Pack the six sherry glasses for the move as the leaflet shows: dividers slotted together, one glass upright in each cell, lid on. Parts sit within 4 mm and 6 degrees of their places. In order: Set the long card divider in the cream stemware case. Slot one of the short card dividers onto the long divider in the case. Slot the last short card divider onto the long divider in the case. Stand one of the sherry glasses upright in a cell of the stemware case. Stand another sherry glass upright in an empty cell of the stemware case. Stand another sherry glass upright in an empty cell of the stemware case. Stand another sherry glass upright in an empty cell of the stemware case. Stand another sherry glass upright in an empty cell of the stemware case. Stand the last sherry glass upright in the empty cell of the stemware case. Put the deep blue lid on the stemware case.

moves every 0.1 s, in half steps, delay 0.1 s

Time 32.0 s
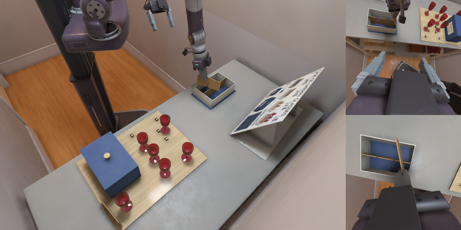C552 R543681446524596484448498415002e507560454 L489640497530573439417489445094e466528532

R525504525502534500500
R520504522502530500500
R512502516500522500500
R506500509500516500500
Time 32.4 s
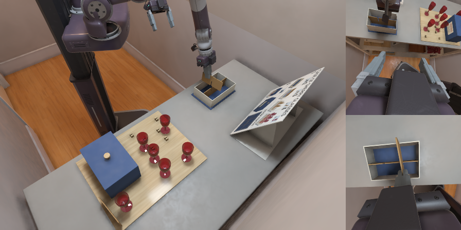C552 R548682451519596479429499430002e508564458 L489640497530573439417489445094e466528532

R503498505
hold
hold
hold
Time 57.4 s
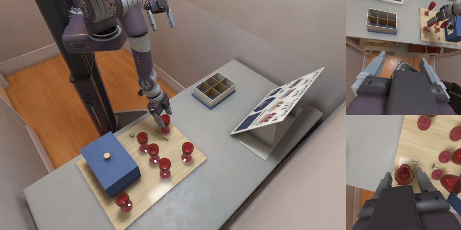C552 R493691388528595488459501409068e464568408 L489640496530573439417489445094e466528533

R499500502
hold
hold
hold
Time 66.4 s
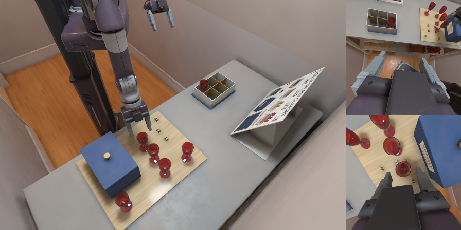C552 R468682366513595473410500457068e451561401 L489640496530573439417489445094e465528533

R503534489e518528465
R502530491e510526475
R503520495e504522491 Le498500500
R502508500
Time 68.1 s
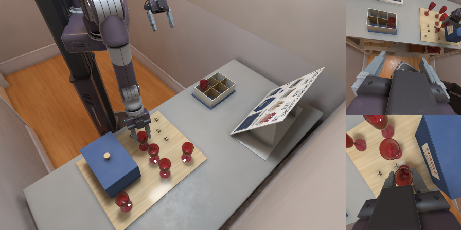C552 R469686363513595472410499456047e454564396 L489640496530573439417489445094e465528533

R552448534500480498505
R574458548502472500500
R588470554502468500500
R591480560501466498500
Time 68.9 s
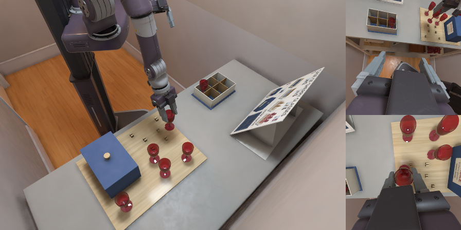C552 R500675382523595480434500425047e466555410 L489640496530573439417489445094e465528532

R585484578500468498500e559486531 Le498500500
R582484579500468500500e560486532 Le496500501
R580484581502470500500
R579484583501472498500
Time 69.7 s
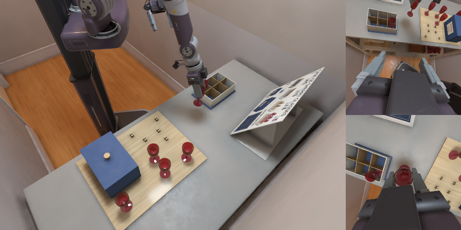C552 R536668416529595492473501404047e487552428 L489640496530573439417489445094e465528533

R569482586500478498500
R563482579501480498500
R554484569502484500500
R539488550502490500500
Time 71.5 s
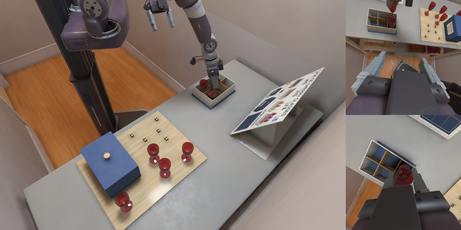C552 R555683436529596496490499401047e498570439 L489640497530573439417489445094e465528533

R496558499
R496540501
R496520501
hold
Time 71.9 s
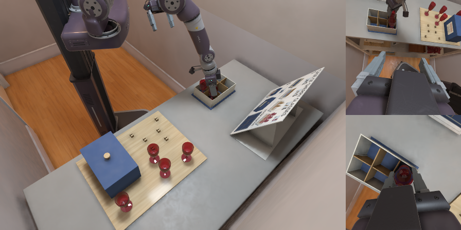C552 R555693436530595496490499401047e500579439 L489640496530573439417489445094e465528533

hold
hold
R498500500500502502510
R498500500500502502508
R498500500500500500500
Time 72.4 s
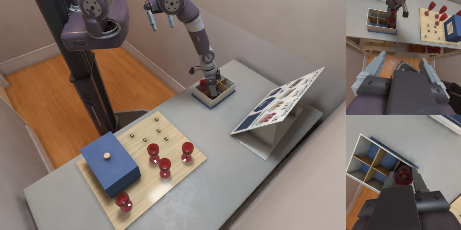C552 R554693436529596496489499401057e500579439 L489640497530573439417488445094e465528533

hold
R496494501
R496476501
R495456495
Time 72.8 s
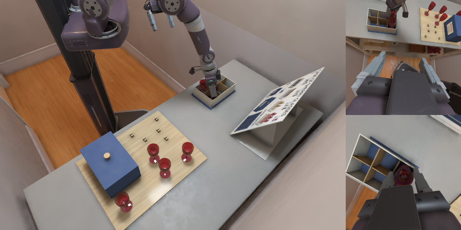C552 R554692436530595496489499401055e499577439 L489640496530573439417488445094e465528533

R481450474
R463456450502502500513
R449472428502510500500
R442486416500516500500
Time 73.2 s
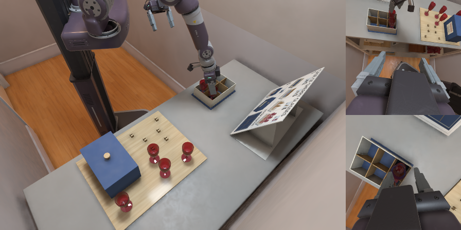C552 R550683430530595496489499401068e498568435 L489640497530573439417488446094e465528533

R437494413500522500500
R434496411500524500500e457494453
R434496411498526500500e444504456 Le504500499
R433496412499528502500e445504460
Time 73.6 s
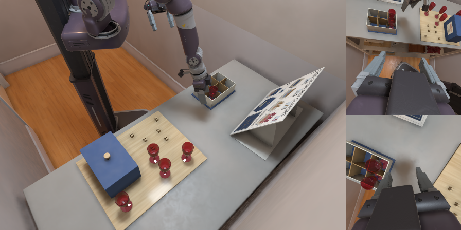C552 R536682410530595491472500404068e489563423 L489640496530573439417488446094e465528533

R432496410498528500500
R431498412498530500500
R429496415498530500500
R427496415498530500500
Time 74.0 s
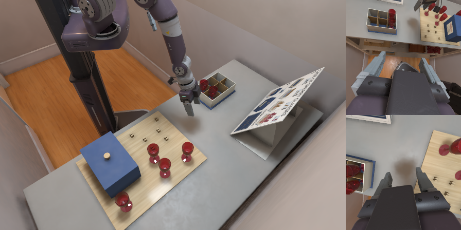C552 R523681394527595486455500411068e480563417 L489640496530573439417488446094e465528533

R426498418498530500500
R424496418498532500500
R420496421500532500500
R418496421500532500500
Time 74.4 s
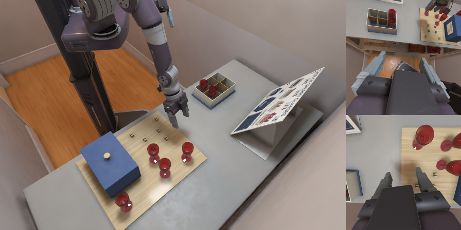C552 R506681375523595479434500425068e469563406 L489640496530573439417488446094e465528533

R417496422499532502500
R418496426499530502500
R421494433498528500500
R430496441498526500500
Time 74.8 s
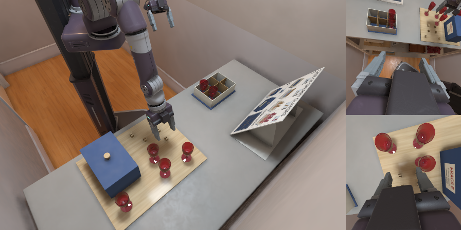C552 R489681360518595475419500442068e460563399 L489640496530573439417488445094e465528533

R448496455498520500500
R466496471498512500500
R482496486
hold
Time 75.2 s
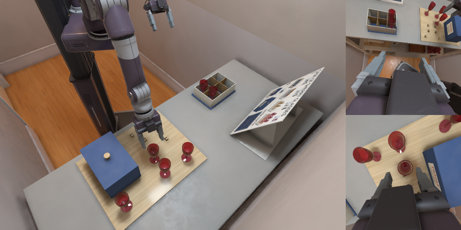C552 R480681352515595472412499452068e456563396 L489640496530573439417489445094e465528533

hold
hold
hold
hold
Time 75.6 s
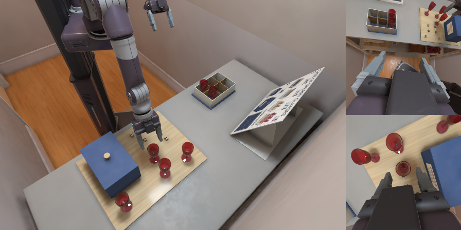C552 R479681352514595472412499452068e456564396 L489640496530573439417489445094e465528533

hold
R501512498
R504526493500500498500
R506534490
R503536489
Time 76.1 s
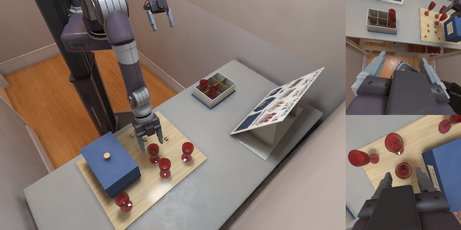C552 R480686350515595472412500452068e458568393 L489640496530573439417489445094e465528533

R504530491
R503520495
R500510498
hold
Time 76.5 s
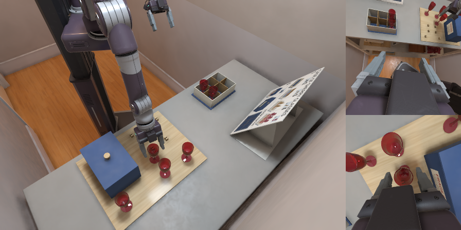C552 R481691349515595472412500452068e458574392 L489640496530573439417489445094e465528533

hold
R499496502500500500477
hold
hold
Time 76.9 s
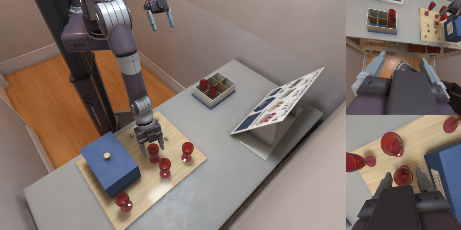C552 R481691349515595472412500452047e458574392 L489640496530573439417489445094e465528533

hold
hold
R498498500500500498497
hold
R499500502500500500500
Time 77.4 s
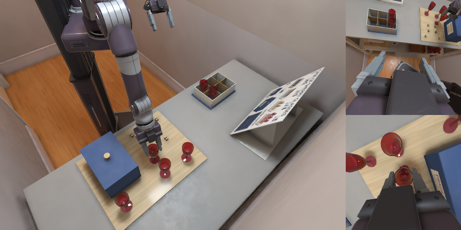C552 R481691348515595472412500452047e459573390 L489640496530573439417489445094e465528533

hold
hold
R499476502500500500496
R503454505
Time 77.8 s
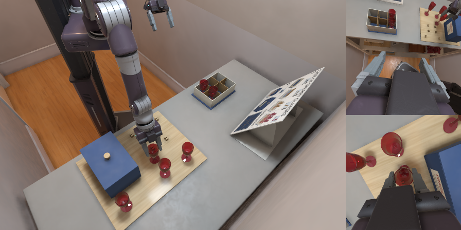C552 R481689349515595472412500452047e458572391 L489640496530573439417489445094e465529533

R520442524500492500505
R541444548500484500500
R560454565500476500500
R571466577500472500500
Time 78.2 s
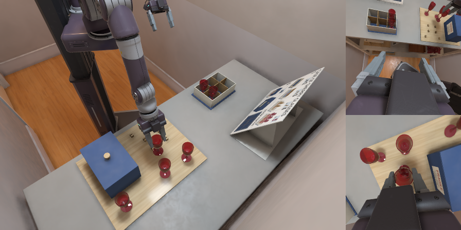C552 R489678356518595473418499443047e461561398 L489640496530573439417489445094e465529533

R574476582500470500500
R573480587502470500500
R572480589502468500500
R570480592500468500500
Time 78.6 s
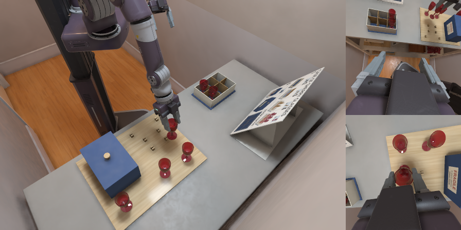C552 R504673373523595478432499426047e467557408 L489640496530573439417489445094e465528532

R569482594500468500500
R567482595501468498500
R565482595501468498500
R561482596502468500500e555472530 Le498500500
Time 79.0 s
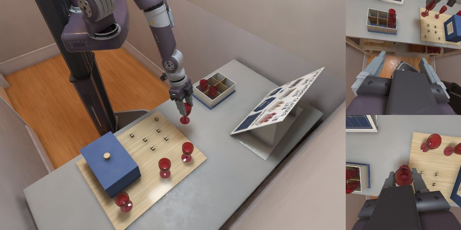C552 R519670392527595483451499413047e473554418 L489640496530573439417489445094e465528533

R559480597502468500500
R558482599502470500500
R554482602502470500500
R552480602502470500500
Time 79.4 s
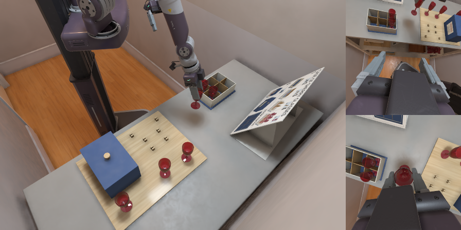C552 R530666408530595489469499405047e480550424 L489640496530573439417488445094e465529533

R550480603501472498500
R549482603501472498500
R549480603502472500500
R549480603502474500500
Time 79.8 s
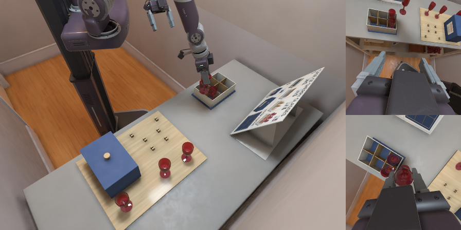C552 R542662429532595496490499401047e487547434 L489640496530573439417489445094e465528533

R547484604502474500500
R544488602500476500500
R540500593502480500500
R534512578501482498500
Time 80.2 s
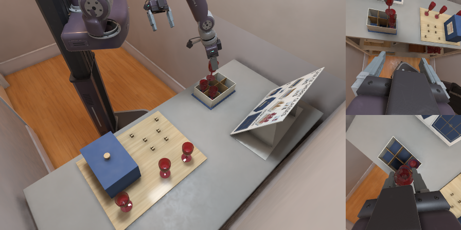C552 R553660452531595502509499400047e493550447 L489640497530573439417489445094e465528532

R521520550501488498500
R508522525
R502514510502498500500
hold
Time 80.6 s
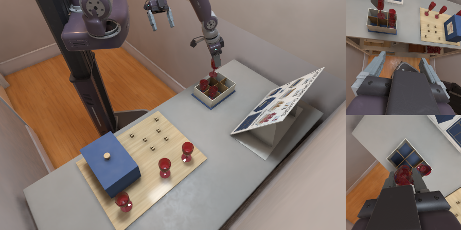C552 R556665459531595504515500401047e496555450 L489640497530573439417488445094e465528533

hold
hold
hold
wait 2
R496520499498500500500
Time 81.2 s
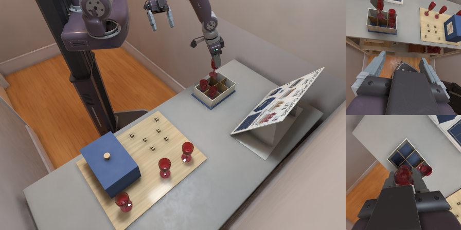C552 R556665459531595505515500401047e496555450 L489640497530573439417488445094e465528533

R496546499
R498568499498500499500
R498580499
R496580501
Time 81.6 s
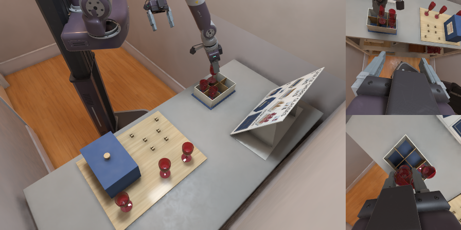C552 R556679458531595503515498401047e499566451 L489640497530573439417489445094e465528533

R498572500
R498556500
R498538500
R496518499
